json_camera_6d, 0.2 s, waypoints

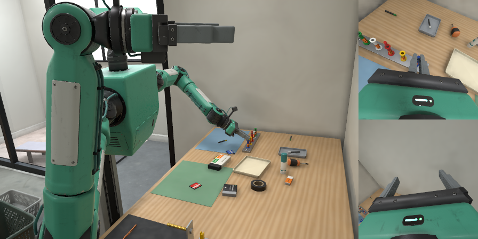R 56 -130 413, 100 0 4, 3 35 -94, 110. L 363 96 1485, 84 55 3, -17 32 -93, 7. Base. Camera 641, -6 -95 -31
{"right": {"position": [0.056, -0.130, 0.413], "rotation": [0.010, -0.936, -0.352, 0.034, 0.352, -0.935], "gripper": 0.110}, "left": {"position": [0.363, 0.096, 1.485], "rotation": [0.520, -0.776, -0.357, -0.170, 0.316, -0.933], "gripper": 0.007}, "base": [0.000, 0.000, 0.000]}

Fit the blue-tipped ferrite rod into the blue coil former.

{"right": {"position": [0.056, -0.130, 0.413], "rotation": [0.010, -0.936, -0.352, 0.034, 0.352, -0.935], "gripper": 0.110}, "left": {"position": [0.363, 0.097, 1.485], "rotation": [0.523, -0.774, -0.357, -0.170, 0.316, -0.933], "gripper": 0.028}, "base": [0.000, 0.000, 0.000]}
